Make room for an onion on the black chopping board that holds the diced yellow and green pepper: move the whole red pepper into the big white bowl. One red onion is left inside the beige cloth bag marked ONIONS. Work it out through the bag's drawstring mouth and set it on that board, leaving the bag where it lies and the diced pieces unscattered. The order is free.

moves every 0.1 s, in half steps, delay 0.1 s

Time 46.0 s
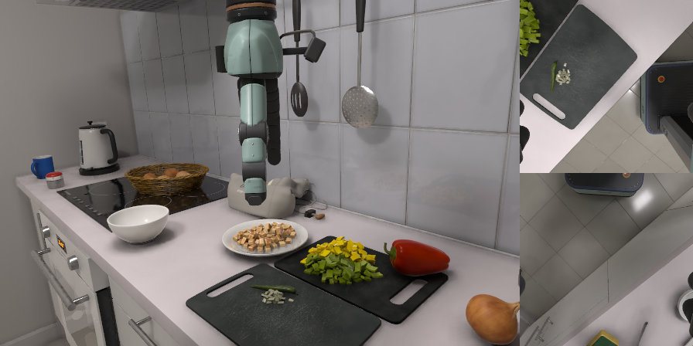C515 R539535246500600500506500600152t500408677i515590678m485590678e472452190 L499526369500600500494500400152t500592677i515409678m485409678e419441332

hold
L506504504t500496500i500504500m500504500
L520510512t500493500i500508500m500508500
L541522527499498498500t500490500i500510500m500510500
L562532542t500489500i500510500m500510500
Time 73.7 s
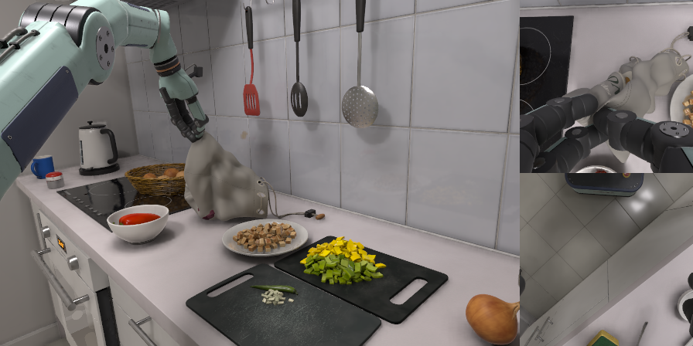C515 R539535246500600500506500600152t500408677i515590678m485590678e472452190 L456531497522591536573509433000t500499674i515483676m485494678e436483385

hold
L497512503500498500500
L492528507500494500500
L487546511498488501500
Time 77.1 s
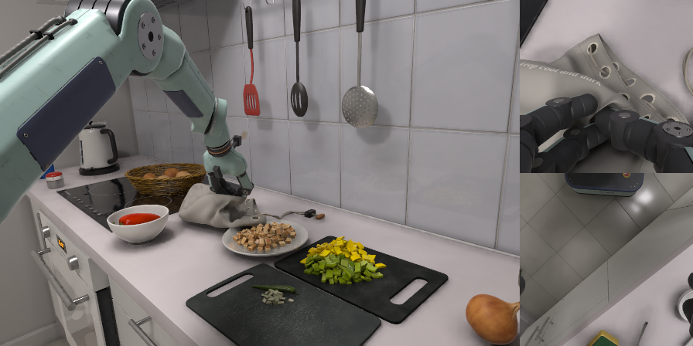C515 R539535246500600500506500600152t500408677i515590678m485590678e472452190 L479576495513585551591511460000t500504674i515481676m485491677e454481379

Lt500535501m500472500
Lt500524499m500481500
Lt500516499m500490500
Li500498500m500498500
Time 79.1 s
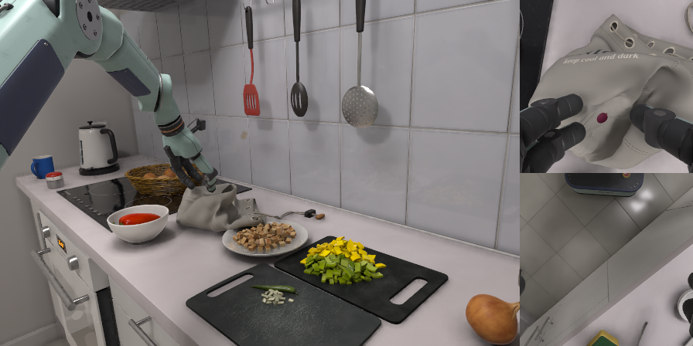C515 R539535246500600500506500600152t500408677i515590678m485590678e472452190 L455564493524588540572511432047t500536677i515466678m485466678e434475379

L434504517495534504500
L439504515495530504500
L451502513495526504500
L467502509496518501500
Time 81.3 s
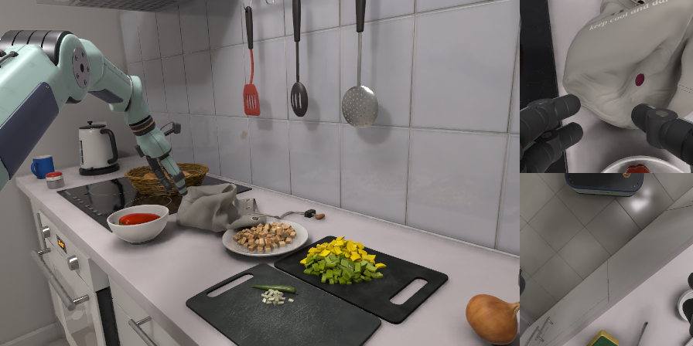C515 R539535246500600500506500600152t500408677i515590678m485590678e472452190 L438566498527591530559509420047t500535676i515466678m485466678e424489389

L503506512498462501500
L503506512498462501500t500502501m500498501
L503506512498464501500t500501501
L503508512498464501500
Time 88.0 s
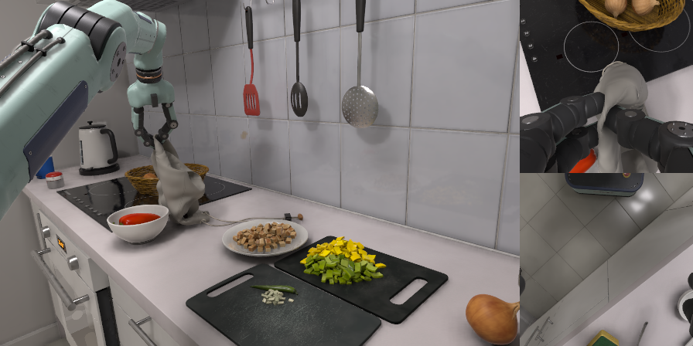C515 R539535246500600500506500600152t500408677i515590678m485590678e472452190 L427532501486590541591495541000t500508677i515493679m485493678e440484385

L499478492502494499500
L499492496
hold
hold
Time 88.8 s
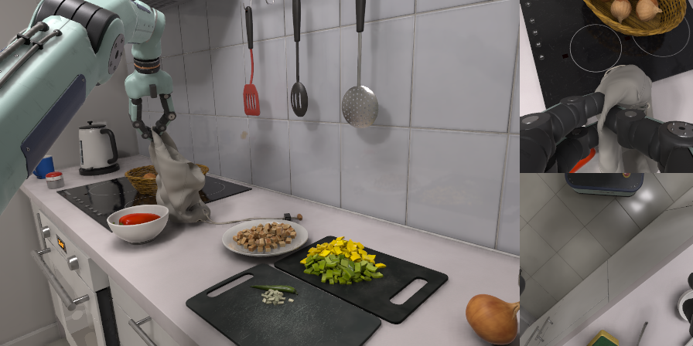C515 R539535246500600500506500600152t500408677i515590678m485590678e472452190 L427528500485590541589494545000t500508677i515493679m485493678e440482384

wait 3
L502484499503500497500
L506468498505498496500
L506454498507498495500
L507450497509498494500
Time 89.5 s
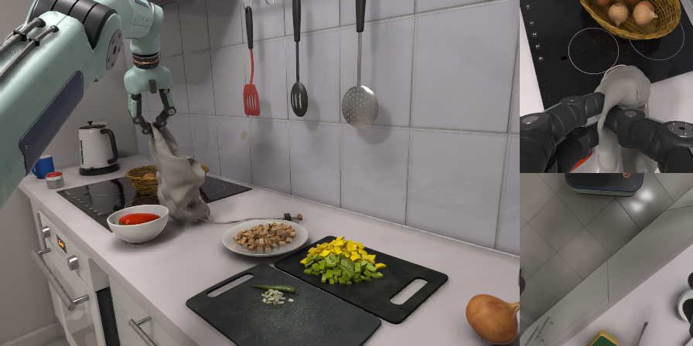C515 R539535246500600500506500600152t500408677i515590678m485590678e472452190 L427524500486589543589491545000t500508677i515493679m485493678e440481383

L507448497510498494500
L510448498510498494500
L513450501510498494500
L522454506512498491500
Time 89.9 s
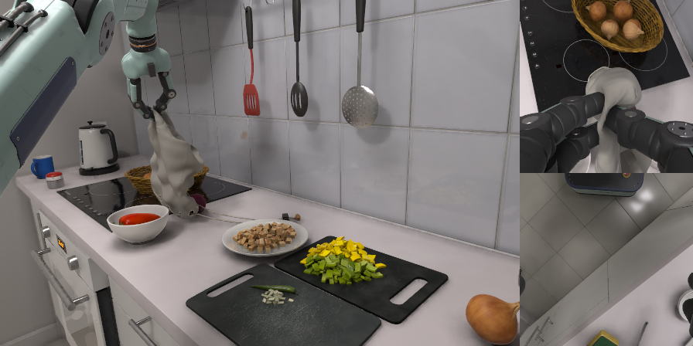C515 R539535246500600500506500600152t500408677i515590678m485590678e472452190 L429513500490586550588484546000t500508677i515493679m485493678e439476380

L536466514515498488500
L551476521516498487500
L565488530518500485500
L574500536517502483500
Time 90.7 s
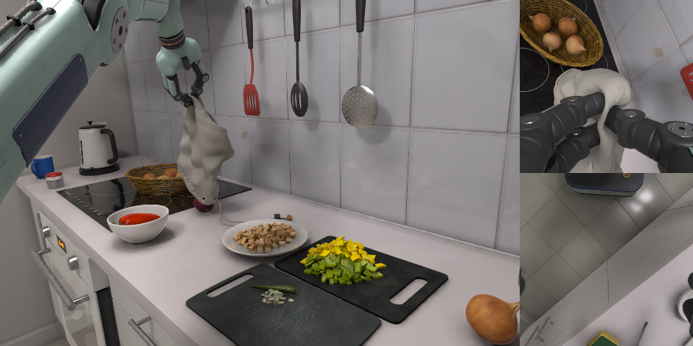C515 R539535246500600500506500600152t500408677i515590678m485590678e472452190 L454507512506574567581457539000t500508677i515493679m485493678e444476379

L574504536517502483500
L569504533517500483500
L551502525515500488500
L534502517510502492500
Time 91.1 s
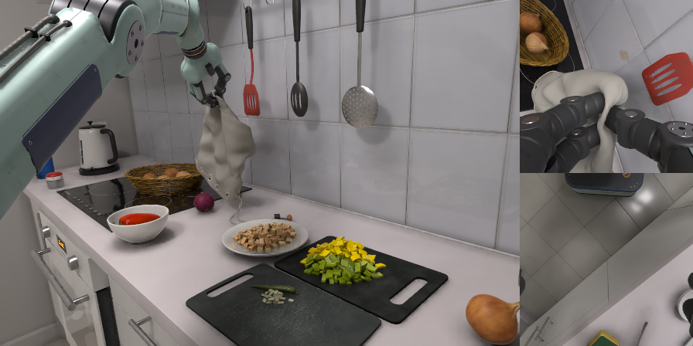C515 R539535246500600500506500600152t500408677i515590678m485590678e472452190 L470508520514564575576444533000t500508677i515493679m485493678e448480381

L516500509
hold
hold
hold
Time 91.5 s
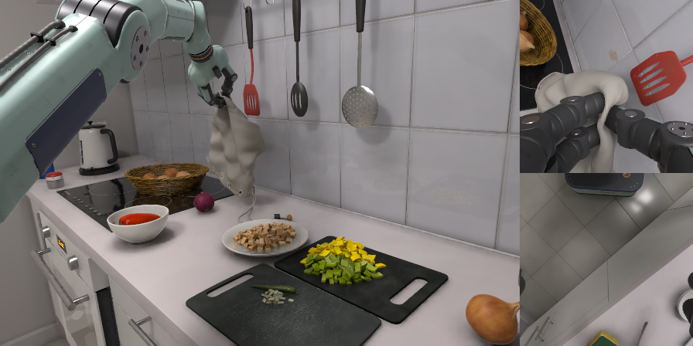C515 R539535246500600500506500600152t500408677i515590678m485590678e472452190 L473509522516562577575442531000t500508677i515493679m485493678e449482381

hold
hold
hold
hold
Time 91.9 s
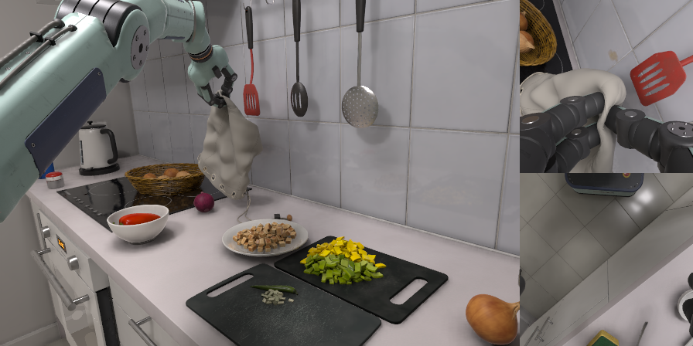C515 R539535246500600500506500600152t500408677i515590678m485590678e472452190 L473509522516562577575441531000t500508677i515493679m485493678e449482381

hold
hold
hold
hold
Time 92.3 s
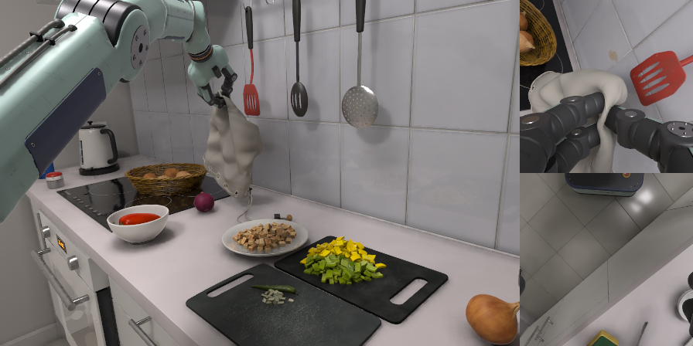C515 R539535246500600500506500600152t500408677i515590678m485590678e472452190 L473508522516562577575441531000t500508677i515493679m485493678e449482381

hold
hold
hold
hold
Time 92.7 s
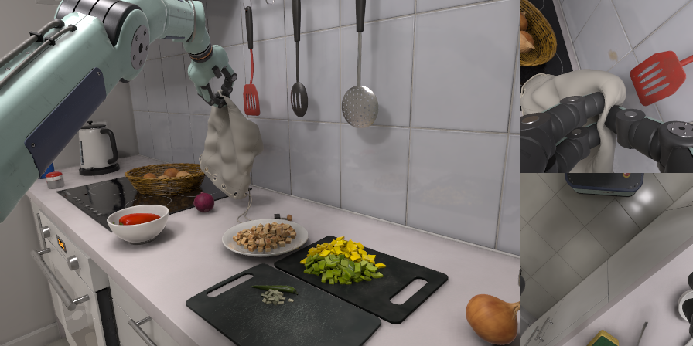C515 R539535246500600500506500600152t500408677i515590678m485590678e472452190 L473508522516562577575441531000t500508677i515493679m485493678e449482381

hold
hold
hold
hold
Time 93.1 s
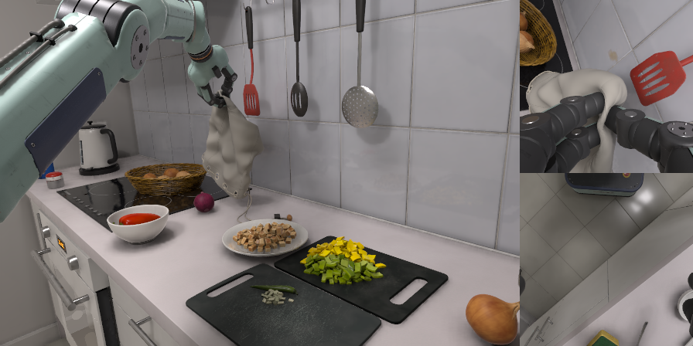C515 R539535246500600500506500600152t500408677i515590678m485590678e472452190 L473508522516562577575441531000t500508677i515493679m485493678e449482381

hold
hold
hold
hold
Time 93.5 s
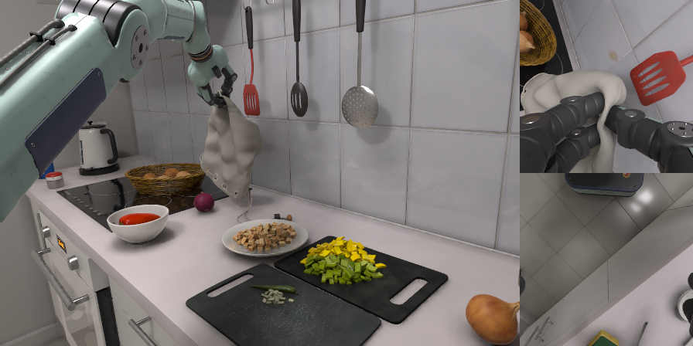C515 R539535246500600500506500600152t500408677i515590678m485590678e472452190 L473508522516562577575441531000t500508677i515493679m485493678e449482381

hold
hold
hold
hold
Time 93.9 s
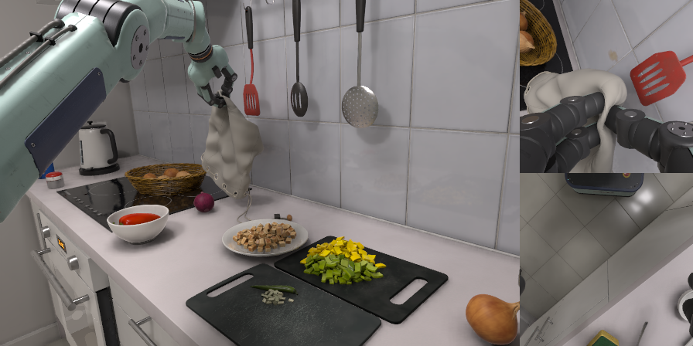C515 R539535246500600500506500600152t500408677i515590678m485590678e472452190 L473508522516562577575441531000t500508677i515493679m485493678e449482381

hold
hold
hold
hold
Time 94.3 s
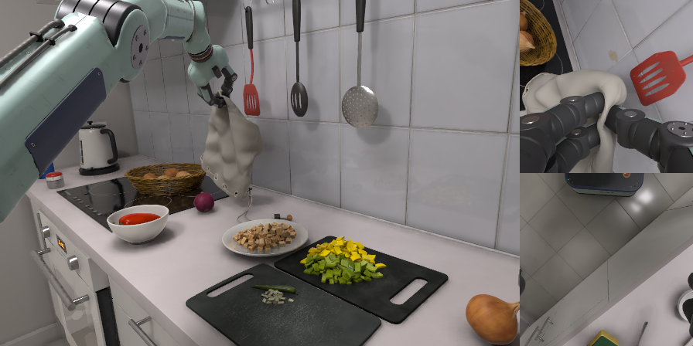C515 R539535246500600500506500600152t500408677i515590678m485590678e472452190 L473508522516562577575441531000t500508677i515493679m485493678e449482381

hold
L514506503503500497500
L531514507505502496500
L552526512508502493500
L567534517511504489500
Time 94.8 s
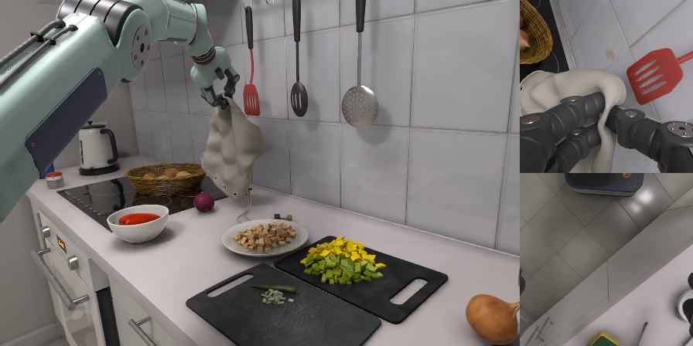C515 R539535246500600500506500600152t500408677i515590678m485590678e472452190 L476510522518560578574440530000t500508677i515493679m485493678e450482381

L574538520512504487500
L575538522512504487500
L576540520512504487500
L570542515511506489500
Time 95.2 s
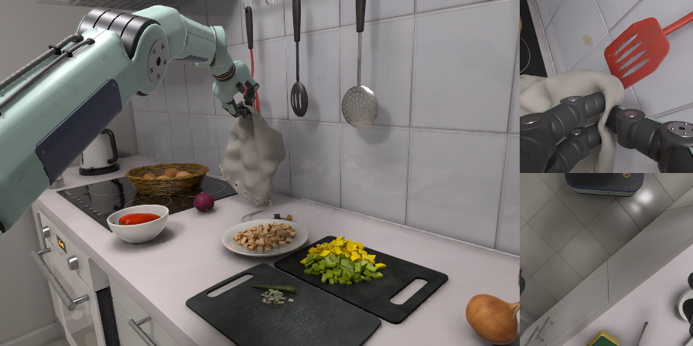C515 R539535246500600500506500600152t500408677i515590678m485590678e472452190 L491517527524552582569432523000t500508677i515493679m485493678e455488383

L543544500500504496500
L510548487487502501500
L485542478479502506500
L470540473477500507500t500472484i500525487m500520489
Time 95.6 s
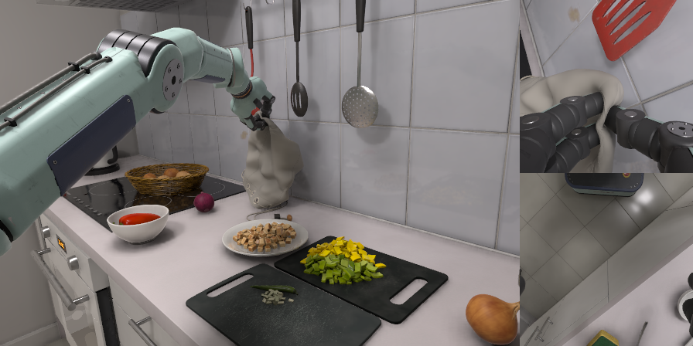C515 R539535246500600500506500600152t500408677i515590678m485590678e472452190 L501527528528551581567429521000t500508677i515493679m485493678e459494385

L462540468478500509500t500472483m500521489e483480496
L458540463480498508500t500470482i500527486m500522488
L451536461483498507500
L447536458486498508500
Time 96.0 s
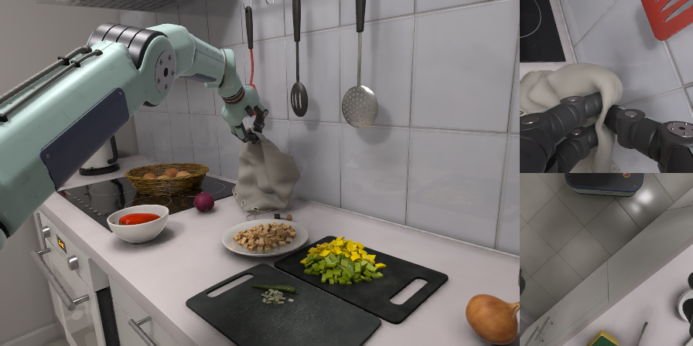C515 R539535246500600500506500600152t500408677i515590678m485590678e472452190 L493536521525565572571437532000t500508677i515493679m485493678e456490384

L445534459486498508500
L448534460486496508500
L446536461488496507500
L448536460488498507500
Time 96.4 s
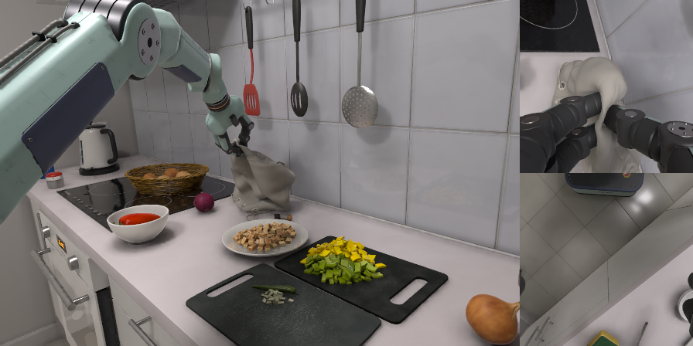C515 R539535246500600500506500600152t500408677i515590678m485590678e472452190 L482544512520573566573444539000t500508677i515493679m485493678e453481380

L447534458488498507500t500472484i500525487m500520489
L449532462488496507500t500472483
L459526471489496504500t500476487i500522490m500517492
L472518479493498503500t500480490i500518492m500513494
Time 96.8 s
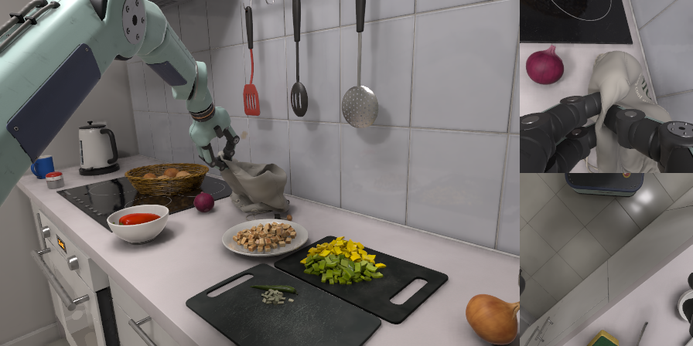C515 R539535246500600500506500600152t500408677i515590678m485590678e472452190 L471552503516578560574451545000t500508677i515493679m485493678e450475376

L487510488t500485493i500514494m500510496
hold
L500498500498500501500
hold
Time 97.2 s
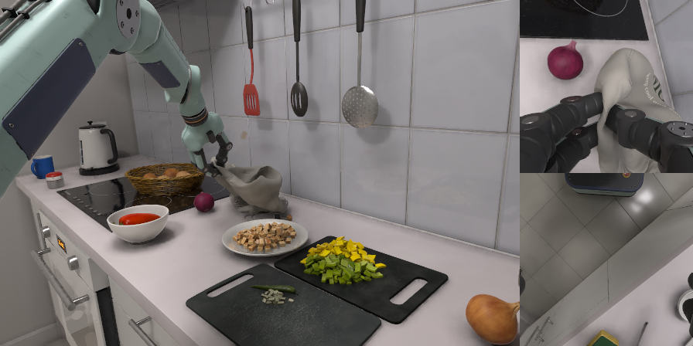C515 R539535246500600500506500600152t500408677i515590678m485590678e472452190 L467555500514580558575453547000t500508677i515493679m485493678e449474375

hold
L497516499
L497536497498500501500
L497556497
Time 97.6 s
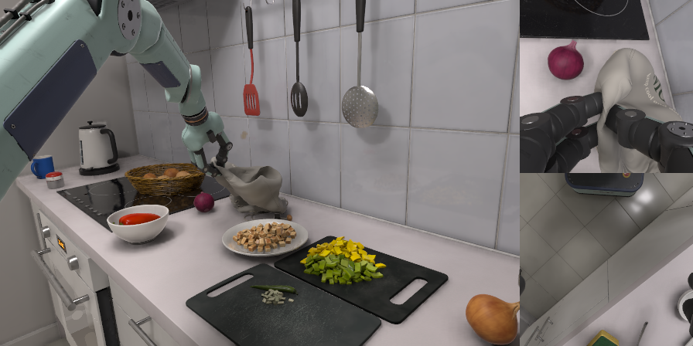C515 R539535246500600500506500600152t500408677i515590678m485590678e472452190 L467555501514581557575454548000t500508677i515493679m485493678e449475376

L495564498498500501500
L494568496498500501500
L495568498498500501500
L501568504498500501500
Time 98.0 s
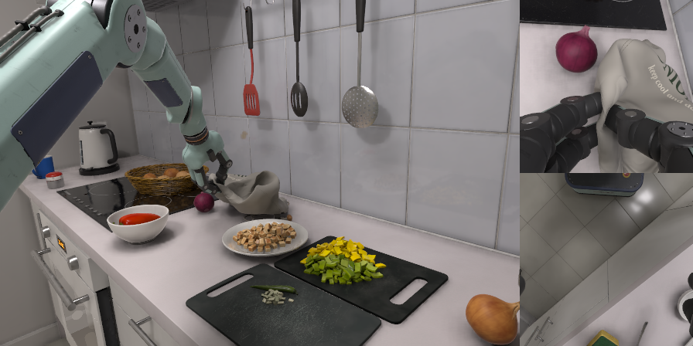C515 R539535246500600500506500600152t500408677i515590678m485590678e472452190 L466568500514582556575455548000t500508677i515493679m485493678e450479379

L509562512498500501500
L522546524
L533530534499500498500
L538518541
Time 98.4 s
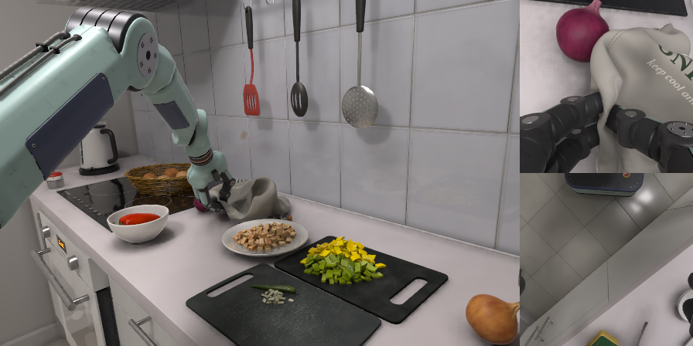C515 R539535246500600500506500600152t500408677i515590678m485590678e472452190 L468581503513583554575456549000t500508677i515493679m485493678e452487384

L538512543
L541508544
L540506542501502497500t500483492i500516493m500511495
L534506536t500485493i500514494m500510496
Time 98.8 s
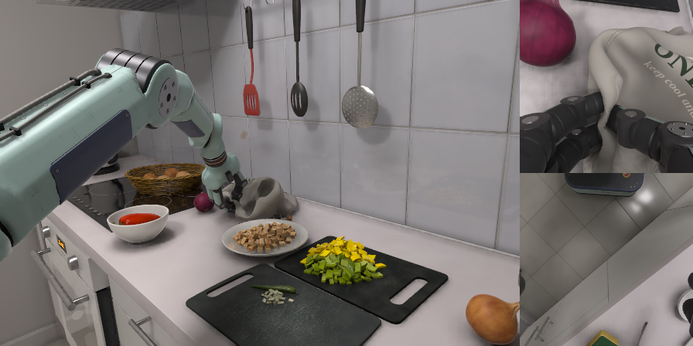C515 R539535246500600500506500600152t500408677i515590678m485590678e472452190 L476584512514583554575456549000t500508677i515493679m485493678e456501390

L524506529t500482491i500517492m500512494
L515502516t500485493i500514494m500510496
L505500507
hold
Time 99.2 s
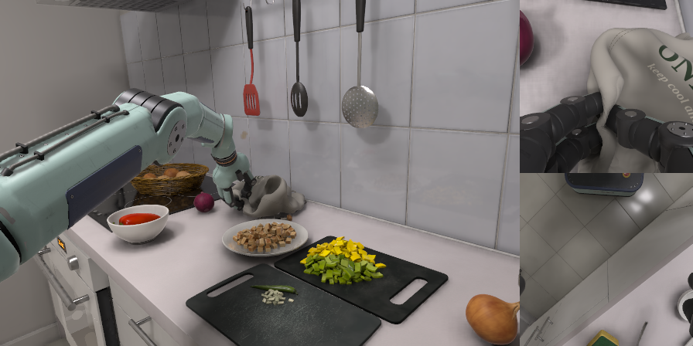C515 R539535246500600500506500600152t500408677i515590678m485590678e472452190 L482586518515583554575455549000t500508677i515493679m485493678e456514394

hold
L500498500m500509496
L500496500t500499497i500501497m500497498
L500494500t500524501i500477500m500475501
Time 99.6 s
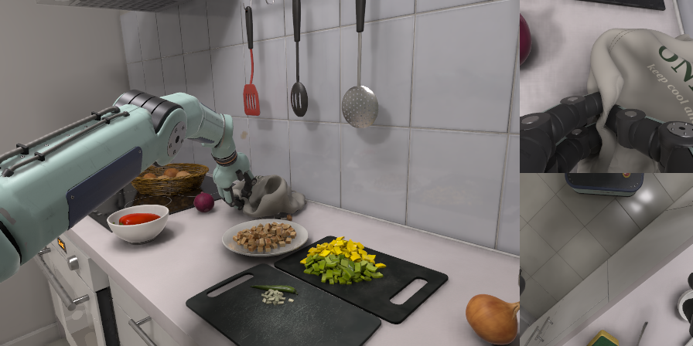C515 R539535246500600500506500600152t500408677i515590678m485590678e472452190 L482585518515583554575455548000t500508677i515492679m485493678e456514394

L500494500t500535501i500466500m500462501
L500494500t500540500m500467501
L499492498t500525499i500474499m500476499
L497482493m500486499
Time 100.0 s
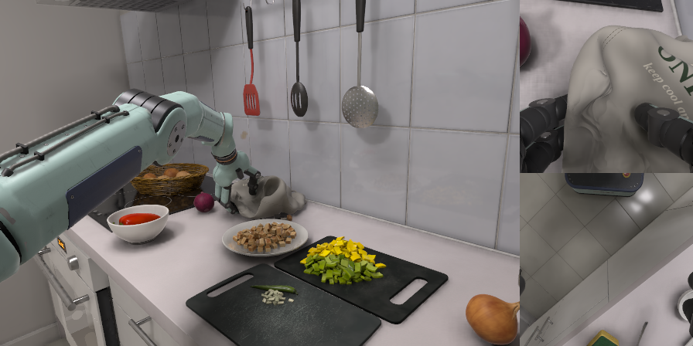C515 R539535246500600500506500600152t500408677i515590678m485590678e472452190 L482584518515583554575455548060t500544677i515462679m485461679e456514394

L496472489m500489500
L495458483m500496500
L494450479
L493446477498500501500m500501500
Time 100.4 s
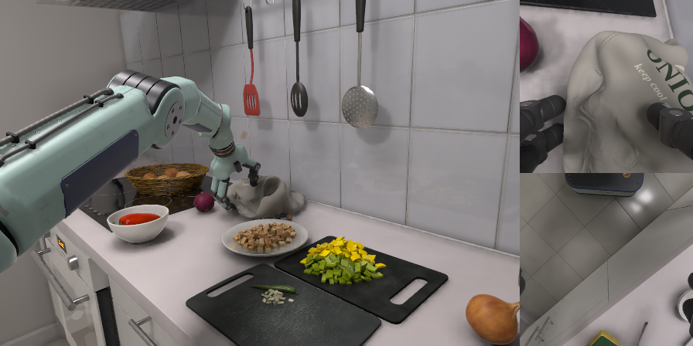C515 R539535246500600500506500600152t500408677i515590678m485590678e472452190 L481577515515583554575454548078t500551677i515451678m485449678e456507392

L489450478m500501500
L484454481498506507500
L475460484500510511500
L469474491500512515500
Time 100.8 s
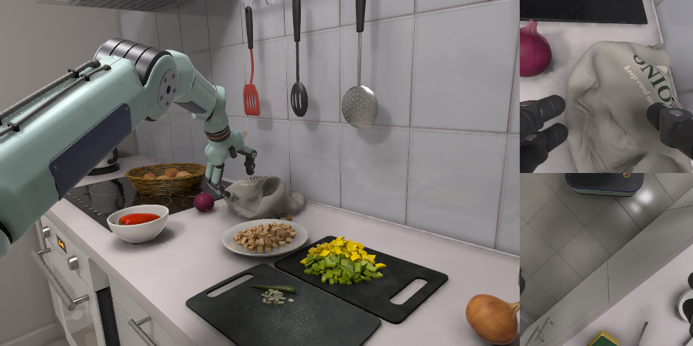C515 R539535246500600500506500600152t500408677i515590678m485590678e472452190 L478567511514583554578457546078t500551677i515451678m485450678e456496387

L465492499500514517500e484492502
L465502503500516517500
L465504505500516517500
L467502502500516517500
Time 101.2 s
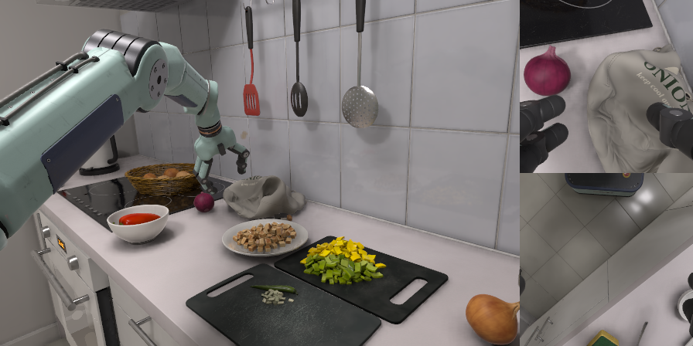C515 R539535246500600500506500600152t500408677i515590678m485590678e472452190 L471566511510585552587467537078t500551677i515451678m485450678e453493387

L467504502500516517500
L467504502501516519500
L467504502501514519500
L465504503498514518500
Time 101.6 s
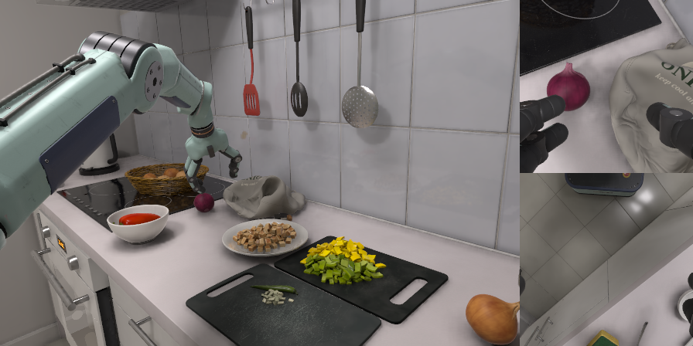C515 R539535246500600500506500600152t500408677i515590678m485590678e472452190 L463566511505585552594479527078t500551677i515451678m485450678e451493388

L465504503498516518500
L465506503500516517500
L469504503502514516500
L475502501501512514500
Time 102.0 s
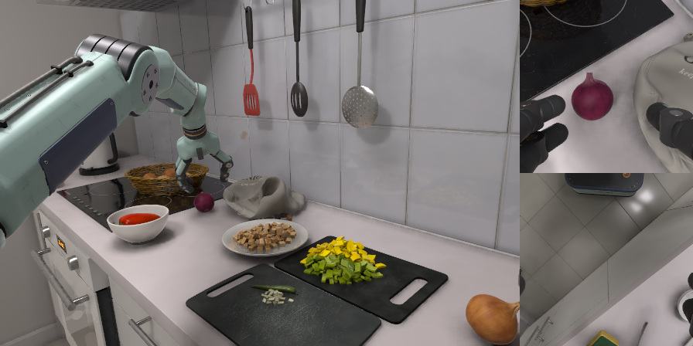C515 R539535246500600500506500600152t500408677i515590678m485590678e472452190 L456568512499586551598491516078t500551677i515451678m485450678e449494389

L481502501500508511500
L489500500500504504500
hold
hold
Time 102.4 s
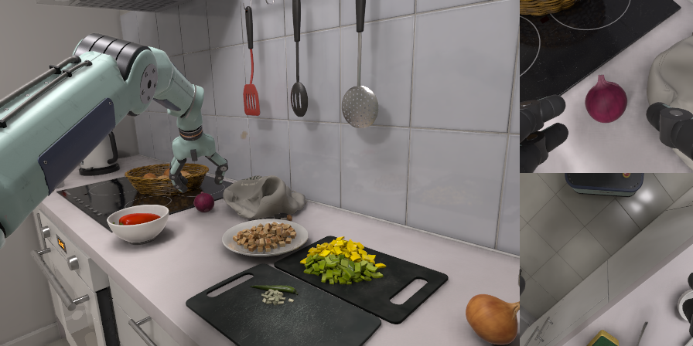C515 R539535246500600500506500600152t500408677i515590678m485590678e472452190 L452568512497586551599497510078t500551677i515451678m485450678e449494389

hold
L500512506t500499500i500501500m500502500
L499524513t500497500i500502500
L498538518t500494499i500505499m500505499
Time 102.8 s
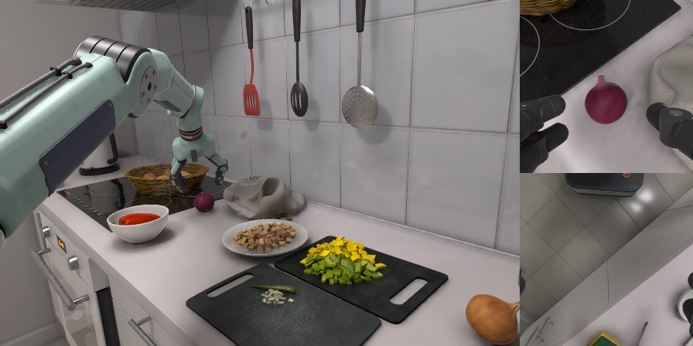C515 R539535246500600500506500600152t500408677i515590678m485590678e472452190 L452569513497586551599497511078t500551677i515451678m485450678e449495389

L499542520t500499500i500501500m500501500
L500542517t500501500
L500538515
L500536515
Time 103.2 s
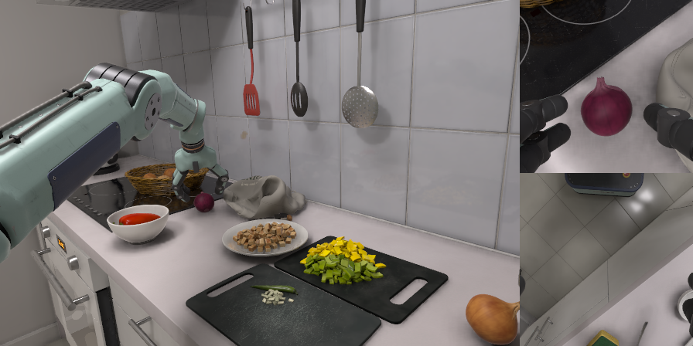C515 R539535246500600500506500600152t500408677i515590678m485590678e472452190 L452578517497586551599497511074t500549677i515453678m485452678e448504393

L500534515
L499532513
L500526511
L500514506
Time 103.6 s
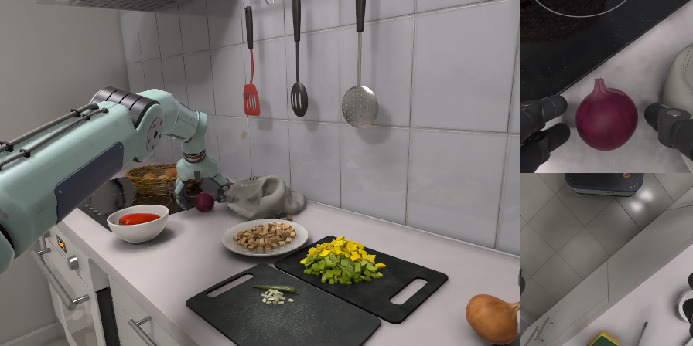C515 R539535246500600500506500600152t500408677i515590678m485590678e472452190 L452585520497586551599497511074t500549677i515453678m485452678e447512396

hold
hold
Lt500498500i500502500m500502500
Lt500495500i500505500m500505500
hold
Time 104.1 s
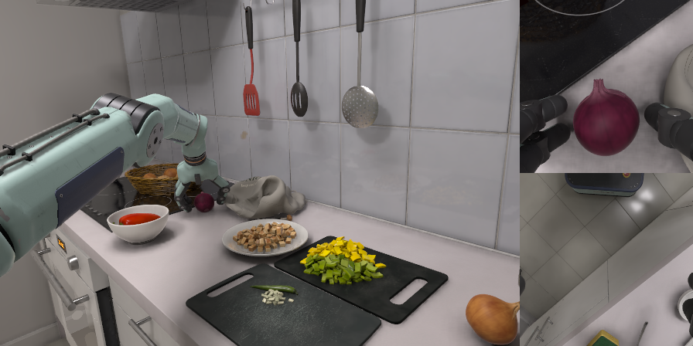C515 R539535246500600500506500600152t500408677i515590678m485590678e472452190 L452586520497586551599497511074t500549677i515453678m485452678e446515397

Lt500495500i500505500m500505500
Lt500495500i500505500m500505500
Lt500495500i500505500m500505500
Lt500495500i500505500m500505500
